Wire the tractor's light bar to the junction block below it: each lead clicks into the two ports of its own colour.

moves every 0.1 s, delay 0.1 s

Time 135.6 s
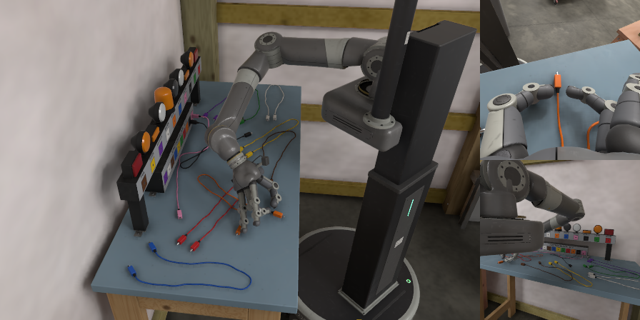C537 R524731485559563450446485417020t500477658i530623659m500521660r470622659e526646599

hold
Rr500503497
R500501500
Rr500503497
Rt500504500i500502498m500496500
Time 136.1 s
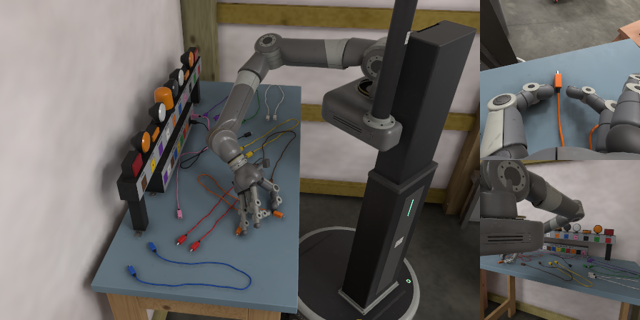C537 R524732485558564450446484417020t500477658i530623659m500521660r470623659e526646599

Rt500505500m500495500r500502498
hold
Rt500504500m500495500
Rt500503500m500495500
Rt500503500
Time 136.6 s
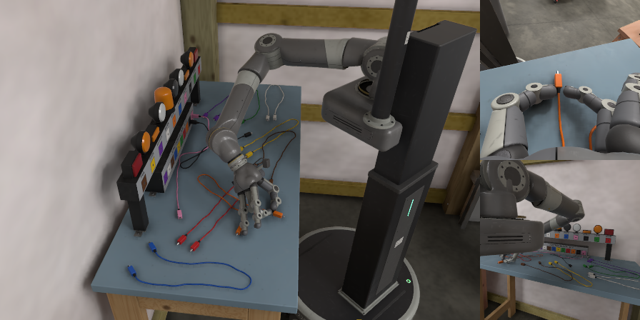C537 R524732485558564449446484417008t500482658i530622660m500514660r470623659e526646599

Rt500504500m500495500
Rt500504500m500495500
Rt500504500m500495500
Rt500501499m500497499
Rt500504496i500500499m500492495r500499501
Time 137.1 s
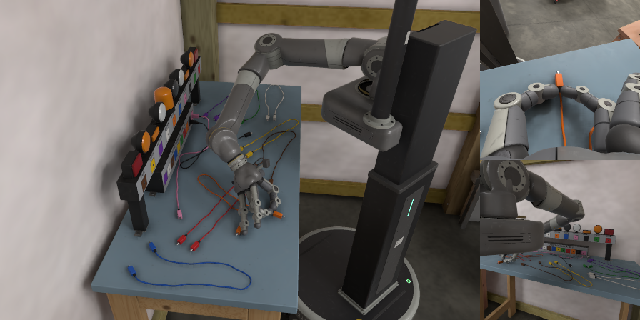C537 R524732485558564449446484417002t500485659i530622660m500511661r470622659e526646599

Rt500508494i500496503m500487491r500495504
Rt500509494i500493506m500486491r500492507
R500497500500502500500t500509495i500493505m500487493r500491507
R500492500t500508496i500495503r500492506
R501485500501505499500i500496503r500492506
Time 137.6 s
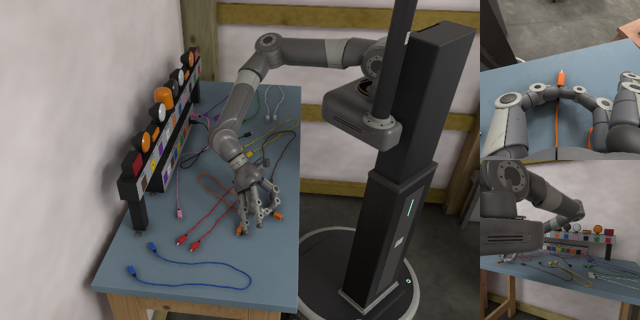C537 R524731485557564448445484418000t500488656i530611668m500505657r470614666e527645600

R501480500501507499500t500508496i500493504m500489494r500492505
R500482501500507500500i500493504r500493505
R500487500499506500500i500496502r500496503e508498513
R500493500t500508496i500495502r500496502
Rt500504498i500491504m500494497r500497502
